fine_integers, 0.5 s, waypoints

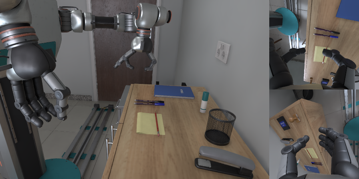R 493 -277 201, 30 0 -95, -95 0 -30, 26, tips 0 -23 145, 23 21 147, 0 21 147, -23 21 147. L 517 202 172, -9 -3 -100, 94 33 -9, 43, tips 0 31 129, 23 -102 129, 0 -30 131, -23 -103 129. Base. Camera 772 -526 397, -33 86 -38, 93 36 2
49334,-27720,20062,-20488,20586,-3191,2607,0,-2295,14461,2303,2131,14674,0,2083,14654,-2303,2129,14673,51686,20234,17163,-17853,-25123,1135,4297,0,3101,12906,2303,-10240,12897,0,-2966,13099,-2303,-10251,12886,0,0,0

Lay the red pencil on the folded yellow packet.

done
